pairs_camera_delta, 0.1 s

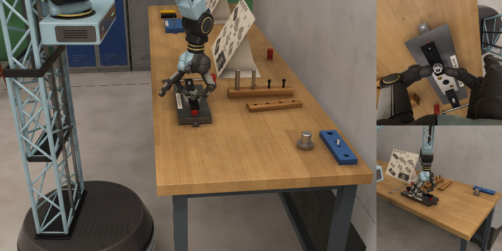R 15 -108 1709, -6 88 48, -94 -21 26, 25, tips 0 -26 157, 30 108 169, 0 22 160, -30 110 168. Base. Camera 775, -1 -89 -47

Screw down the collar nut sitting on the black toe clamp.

position x=+0 y=+1 z=-1 rotation rx=+0.1 ry=-22.6 rz=-11.4 grip=-1 thumb thumb_x=+0 thumb_y=+1 thumb_z=+0 index index_x=+0 index_y=+14 index_z=-10 middle middle_x=+0 middle_y=+1 middle_z=+0 ring ring_x=+0 ring_y=+12 ring_z=-9
